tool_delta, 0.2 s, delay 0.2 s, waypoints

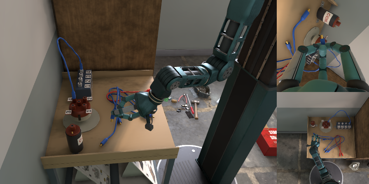R -54 574 608, -90 43 4, -43 -90 8, 9, tips 0 -11 153, 12 7 150, 12 -7 130. Base. Camera 705, 3 62 79, 100 -5 0

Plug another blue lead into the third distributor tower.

R501520485493503452501t500524485i477487482m500500500 B500500500
